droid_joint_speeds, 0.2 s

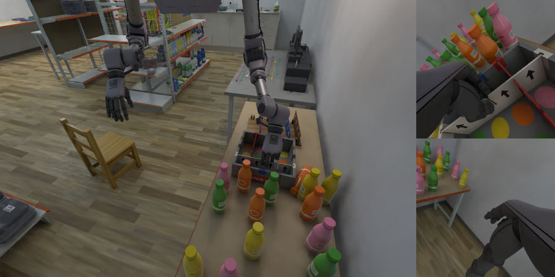R joints -42 12 135 10 -52 8, 266 -275 1066, 4 11 -99, 100 4 5, 96, tips 15 -12 123, 26 105 124, 5 106 125, -16 106 122, -40 102 103. L joints -10 12 80 38 -35 -42, 377 317 854, 5 1 -100, -92 38 -5, 10, tips 15 -33 124, 21 -58 125, 5 -58 125, -12 -42 57, -27 -39 52. Torso joints 719. Base. Camera 1009 70 1496, -78 -1 -62, 1 100 -2

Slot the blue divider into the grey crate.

[0.00, -0.01, 0.00, 0.00, 0.00, 0.00, 0.00, 0.000, 0.000, 0.000, 0.000, 0.000, 0.000, 0.000, 0.000, 0.000, 0.000, 0.000, 0.000, 0.000, 0.000, 0.000, -0.19, 0.09, 0.46, -0.13, -0.21, 0.26, 0.78, 0.000, -0.007, 0.001, 0.000, 0.000, 0.000, 0.000, -0.005, 0.000, 0.000, 0.007, 0.015, 0.000, 0.007, 0.010, 0.000, 0.000, 0.000, 0.00]
